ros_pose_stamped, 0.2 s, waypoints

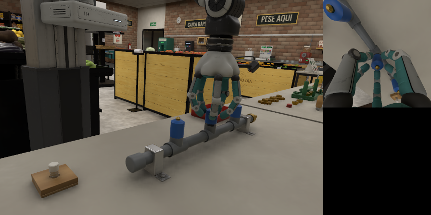R 737 -167 99, 0 0 -100, -25 -97 0, 41, tips 0 -29 147, 27 -9 147, 17 23 146, -17 23 146, -27 -9 146. Camera 874 -692 243, -46 85 -26, 87 49 6
pose: {position: {x: 0.7365, y: -0.1668, z: 0.0994}, orientation: {x: 0.992, y: -0.127, z: -0.001, w: 0.001}}
gripper: {position: 0.0413}
thumb: {thumb_x: 0.0000, thumb_y: -0.0286, thumb_z: 0.1467}
index: {index_x: 0.0275, index_y: -0.0091, index_z: 0.1468}
middle: {middle_x: 0.0169, middle_y: 0.0234, middle_z: 0.1463}
ring: {ring_x: -0.0168, ring_y: 0.0231, ring_z: 0.1463}
little: {little_x: -0.0272, little_y: -0.0088, little_z: 0.1465}

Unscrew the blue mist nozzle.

pose: {position: {x: 0.7376, y: -0.1666, z: 0.1003}, orientation: {x: 0.938, y: -0.347, z: -0.001, w: 0.001}}
thumb: {thumb_x: 0.0000, thumb_y: -0.0286, thumb_z: 0.1460}
index: {index_x: 0.0279, index_y: -0.0093, index_z: 0.1462}
middle: {middle_x: 0.0174, middle_y: 0.0231, middle_z: 0.1464}
ring: {ring_x: -0.0168, ring_y: 0.0229, ring_z: 0.1464}
little: {little_x: -0.0279, little_y: -0.0092, little_z: 0.1464}
